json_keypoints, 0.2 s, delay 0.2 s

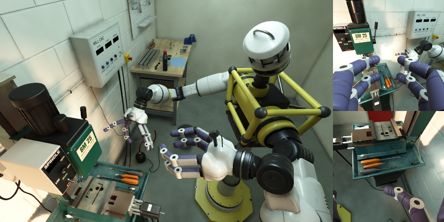R 845 73 178, 35 56 -75, 89 -45 8, 202, tips 29 -158 208, 29 164 206, -29 -4 222, -29 -164 206. L 570 398 535, 81 -51 -30, -54 -84 -2, 51, tips 29 39 234, 29 -38 234, -29 -38 234, -29 38 234. Camera 595 816 1065, -1 -76 -64, -100 2 0
{"right": {"points": [803.0, 5.9, 267.6, 746.6, 122.8, 168.4, 944.1, 23.7, 187.1], "thumb": [29.5, -158.4, 208.0], "index": [29.5, 163.7, 206.1], "middle": [-29.5, -3.6, 222.2], "ring": [-29.5, -163.7, 206.2]}, "left": {"points": [473.5, 459.3, 570.3, 550.8, 367.8, 533.8, 589.5, 427.7, 535.4], "thumb": [29.5, 38.6, 234.3], "index": [29.5, -38.4, 234.2], "middle": [-29.5, -38.4, 234.2], "ring": [-29.5, 38.4, 234.2]}}

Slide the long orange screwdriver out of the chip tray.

{"right": {"points": [850.2, 92.0, 226.8, 780.6, 204.9, 131.3, 984.3, 117.6, 137.0], "thumb": [29.5, -158.2, 208.3], "index": [29.5, 163.9, 206.6], "middle": [-29.5, -3.5, 222.2], "ring": [-29.5, -163.9, 206.6]}, "left": {"points": [473.4, 459.8, 569.7, 550.3, 367.7, 533.7, 589.5, 427.8, 535.2], "thumb": [29.5, 39.2, 233.9], "index": [29.5, -38.8, 234.3], "middle": [-29.5, -38.8, 234.3], "ring": [-29.5, 38.8, 234.3]}}
